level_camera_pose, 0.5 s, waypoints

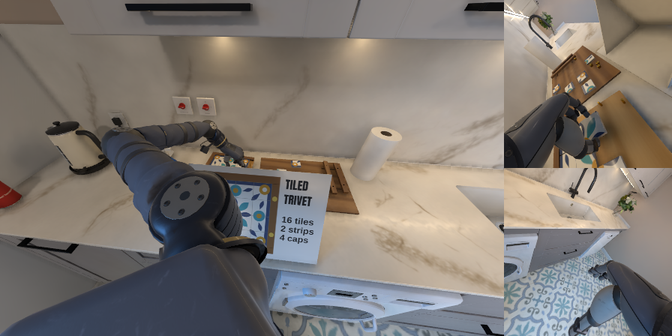R 521 324 -330, 0 100 0, 91 0 41, 96, tips 15 -12 123, 21 106 124, 4 106 125, -13 107 122, -28 104 102. L -76 545 574, 1 100 0, -98 1 18, 27, tips 15 -18 124, 15 -75 125, 6 -45 62, -10 -42 56, -22 -42 51. Base. Head 66 43. Camera 602, 0 68 73, 100 0 0
R630581167500600500591500541096t500500500i500500500m500500500r500500500l500500500 L481636393501600500402501518027t500500500i500500500m500500500r500500500l500500500 B500500500 E500500

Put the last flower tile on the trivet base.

L478637393500600500402500521012t501485497i502516497
